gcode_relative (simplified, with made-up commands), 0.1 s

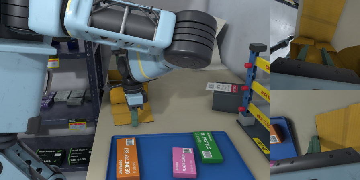R 325 -191 12, -2 -3 -100, 41 91 -4, 0. L 511 168 88, 1 0 -100, 89 -45 0, 45. Base. Camera -72 -806 454, 50 77 -40, 82 -56 -5

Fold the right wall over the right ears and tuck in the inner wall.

T1 G91 G1 X-0.2 Y1.4 Z0.0 A-1.4 B-2.7 C0.0 S0.2
T2 G91 G1 X0.0 Y0.0 Z0.0 A0.0 B0.0 C0.0 S45.9
